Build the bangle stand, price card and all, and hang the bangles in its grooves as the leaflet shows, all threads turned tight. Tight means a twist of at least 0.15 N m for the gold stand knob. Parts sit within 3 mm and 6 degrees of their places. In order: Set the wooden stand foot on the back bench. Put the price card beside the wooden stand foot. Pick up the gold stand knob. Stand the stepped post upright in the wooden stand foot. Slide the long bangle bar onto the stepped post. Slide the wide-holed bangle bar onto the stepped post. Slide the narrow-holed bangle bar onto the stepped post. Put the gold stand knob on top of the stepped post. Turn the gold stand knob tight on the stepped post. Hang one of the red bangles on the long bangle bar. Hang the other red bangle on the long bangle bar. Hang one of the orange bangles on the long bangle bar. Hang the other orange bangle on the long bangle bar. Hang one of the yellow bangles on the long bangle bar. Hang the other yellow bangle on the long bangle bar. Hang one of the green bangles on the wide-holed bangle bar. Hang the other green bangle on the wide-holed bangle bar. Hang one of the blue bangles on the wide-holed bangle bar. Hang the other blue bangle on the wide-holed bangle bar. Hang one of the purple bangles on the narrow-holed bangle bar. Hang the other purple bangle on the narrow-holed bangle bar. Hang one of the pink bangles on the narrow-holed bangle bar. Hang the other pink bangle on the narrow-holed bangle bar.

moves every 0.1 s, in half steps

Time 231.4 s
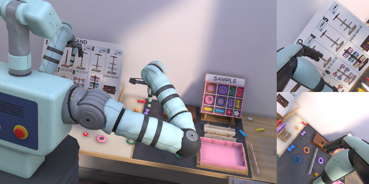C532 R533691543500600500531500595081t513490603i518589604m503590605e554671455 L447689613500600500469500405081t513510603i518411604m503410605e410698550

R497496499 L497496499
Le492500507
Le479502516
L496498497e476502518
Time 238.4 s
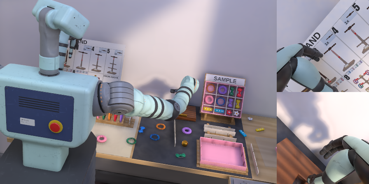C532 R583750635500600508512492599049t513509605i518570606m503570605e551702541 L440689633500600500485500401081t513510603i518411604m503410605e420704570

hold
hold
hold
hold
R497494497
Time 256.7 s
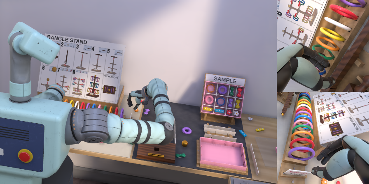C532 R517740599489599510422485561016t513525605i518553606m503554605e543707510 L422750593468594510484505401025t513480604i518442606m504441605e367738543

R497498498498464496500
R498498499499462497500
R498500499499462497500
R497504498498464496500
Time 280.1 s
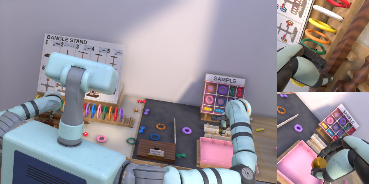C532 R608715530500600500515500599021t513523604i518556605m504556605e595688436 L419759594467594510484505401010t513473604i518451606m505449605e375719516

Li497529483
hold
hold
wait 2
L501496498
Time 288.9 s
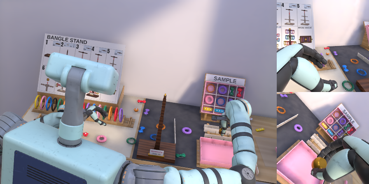C532 R608715530500600500515500599021t513523604i518556605m503556605e595688436 L483727552575565509500514401039t513487604i518435606m504434605e386734509

L402540520511504520500
L404542519513504518500e408450467
L405542517513504518500e415444465
L404538513511502520500
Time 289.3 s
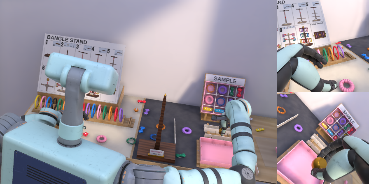C532 R608715530500600500515500599021t513523604i518556605m503556605e595689436 L461737556566574513494523403039t513487604i518435606m504434605e364723501

L401530508511500520500
L398524502511498520500
L396518496511498520500
L395510493511496520500
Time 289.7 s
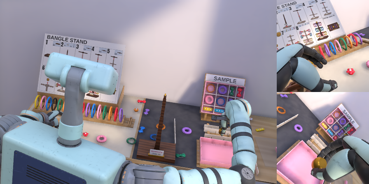C532 R608715530500600500515500599021t513523604i518556605m503556605e595688436 L438743557554582520490530405039t513487604i518435606m504434605e349710490

L396504488512492522500e457444443
L396502486512492522500
L395500484512492522500
L416514492511492518500
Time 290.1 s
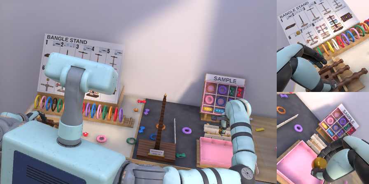C532 R608715530500600500515500599021t513523604i518556605m503556605e595688436 L415744555539587530490537408039t513487604i518435606m504434605e340697476

L450538506507494513500
L478540512504496507500
L493518506
hold
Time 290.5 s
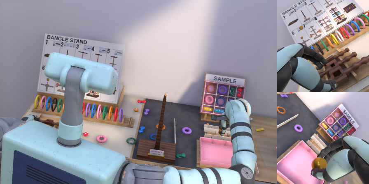C532 R608715531500600500515500599021t513523604i518556605m503556605e595689437 L411751557535588533490538408039t513487604i518435606m504434605e341702472

hold
hold
hold
L507514504500498502500
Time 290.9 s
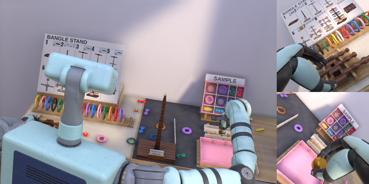C532 R608715530500600500515500599021t513523604i518556605m503556605e595688436 L411751557535588533490539408039t513487604i518435606m504434605e341702471

L515530511502498501500
L513526509
L509516504e509516512
L507512502
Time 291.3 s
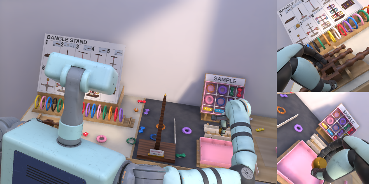C532 R608715531500600500515500599021t513523604i518556605m503556605e595688436 L413756559534588534491539409039t513487604i518435606m504434605e344709473

L505510503
hold
hold
Lt500496500i500503500m500503500
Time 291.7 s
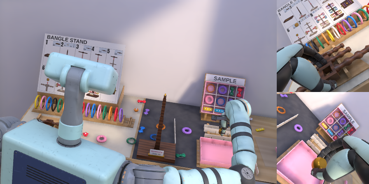C532 R608715530500600500515500599021t513523604i518556605m503556605e595688436 L414758560534588534491539409039t513486604i518435606m504435605e345710474

Lt500494500i500506500m500505500
Li500506500
Lt500496500i500506500m500505500
Lt500501500i500501500m500505500
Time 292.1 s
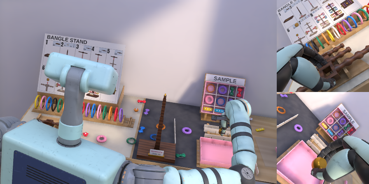C532 R608715530500600500515500599021t513523604i518556605m503556605e595688436 L414758560534588534491539409030t513482605i518440606m504440605e345710474

Lt500497499i500504499m500501499
Lt501488498i500509498m500502499
Lt501479494i499513496m500504498
Lt502477494i499514496m500506498
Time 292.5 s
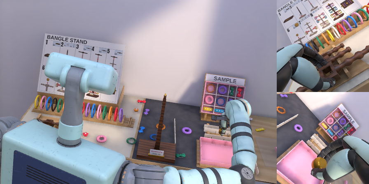C532 R608715530500600500515500599021t513523604i518556605m503556605e595688436 L414758560534588534491539409027t513481604i518442605m504440605e345710474

Li499515496m500507498
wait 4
L500498498
hold
hold
L500474498
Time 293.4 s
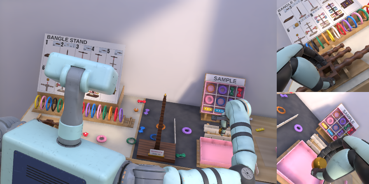C532 R608715530500600500515500599021t513523604i518556605m503556605e595688436 L414758559534588534491539409027t513480604i517442606m504441605e345710474

L504448499
L528434504500498500500
L551430508498498499500
L576442514498498499500e523502577
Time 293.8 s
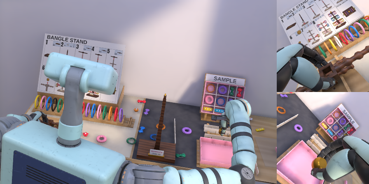C532 R608715530500600500515500599021t513523604i518556605m503556605e595688436 L420745561534588534492539408027t513480604i517442606m504441605e344704480

L593458518498496499500e544534588
L602464520497496497500e561554590
L601464519497496497500
L598462515498498499500
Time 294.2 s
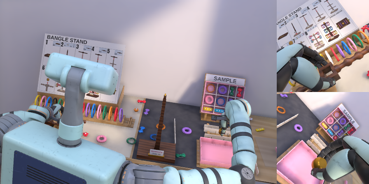C532 R608715531500600500515500599021t513523604i518556605m503556605e595689437 L439739565534588533495537407027t513480604i517442606m504441605e357715499

L599456511496498499500
L596450505496498499500
L593442500496498499500e606522571
L589434493496500501500e607508567
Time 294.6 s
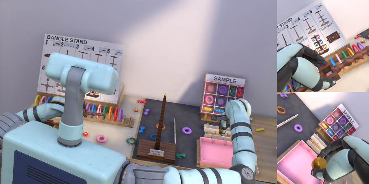C532 R608715530500600500515500599021t513523604i518556605m503556605e595688436 L463728567534589531498533406027t513481604i517442606m504441605e379723515

L583430486494502501500e611500559
L578426481494502501500e613494551
L573424478494500501500e616486544
L573422478494500501500e618478537
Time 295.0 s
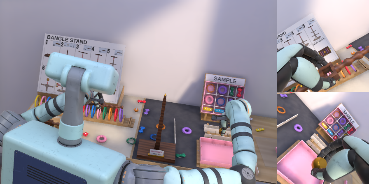C532 R608715530500600500515500599021t513523604i518556605m503556605e595688436 L481712563533591526497529404027t513481604i517442606m504441605e404722527

L573422478494502501500e618470529
L572422476494502501500e618464521
L570422477494500501500e616456511
L570422477494500501500e607446507
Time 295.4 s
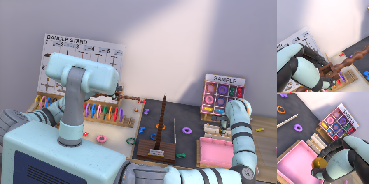C532 R608715530500600500515500599021t513523604i518556605m503556605e595688436 L498696558532592521495524403027t513481604i517442606m504441605e431714531

L574424476496502501500e580420515
L578430475496502501500e554396526
L580436474494500501500e543384523
L585450477494500499500e543392508
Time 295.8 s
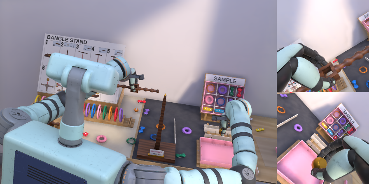C532 R608715530500600500515500599021t513523604i518556605m503556605e595689436 L517681553530594517494519402027t513481604i517442606m504441605e446693534

L591462478494502499500e549408490
L596474481496502499500e563434472
L595484483495502497500e571456460
L577502485e552470467
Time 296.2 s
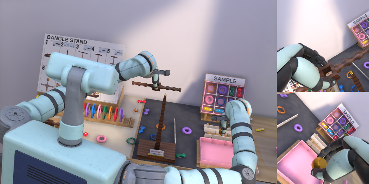C532 R608715530500600500515500599021t513523604i518556605m503556605e595688436 L539676548529595512494514401027t513481604i517442606m504441605e460676529

L551512490500502498500e528476481
L524510496e512488491
hold
hold
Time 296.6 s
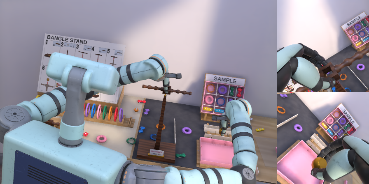C532 R608715530500600500515500599021t513523604i518556605m503556605e595688436 L546678546529595511493514401027t513481604i517442606m504441605e464672526

hold
L496498499500500498500
hold
L496504501494500499500
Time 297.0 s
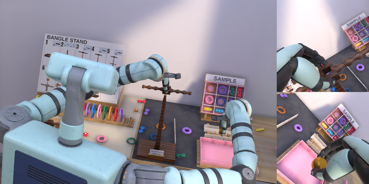C532 R608715530500600500515500599021t513523604i518556605m503556605e595688436 L546678547530595511493514401027t513481604i517442606m504441605e464673526

L495516505481500498500
L493536506477500499500
L494558501
L496574499
